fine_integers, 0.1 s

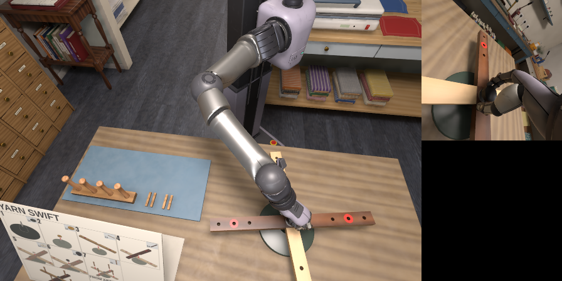R 496 -443 94, -3 0 -100, 96 28 -3, 41, tips 13 13 105, 20 66 106, 6 66 105, -9 34 56. Base. Camera 507 -710 756, -46 33 -83, 63 77 -5
49612,-44302,9440,-18648,-24981,258,4054,1301,1255,10481,1973,6578,10568,557,6560,10549,-862,3394,5557,0,0,0

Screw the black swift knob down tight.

49876,-44338,9655,-10325,-29583,91,4060,1336,1229,10480,1971,6572,10570,557,6552,10579,-881,3396,5505,-2,-5,-3
